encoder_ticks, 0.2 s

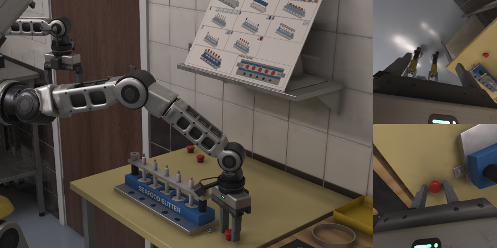R joints -21 110 -66 54 -2 54 135, 125 -752 20, 0 -1 -100, 58 82 -1, 40. L joints 118 5 -96 82 -62 91 -104, 401 -48 248, 0 0 -100, 0 -100 0, 110. Torso joints 434. Base. Camera -1106 -1205 757, 86 40 -32, 43 -90 0
1807,3294,1300,2664,2020,2659,3579,40,3388,2102,956,2984,1341,3078,868,110,434,0,0,2048

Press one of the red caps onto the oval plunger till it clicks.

1807,3294,1300,2664,2020,2659,3579,40,3388,2102,956,2984,1341,3078,868,110,434,0,0,2048
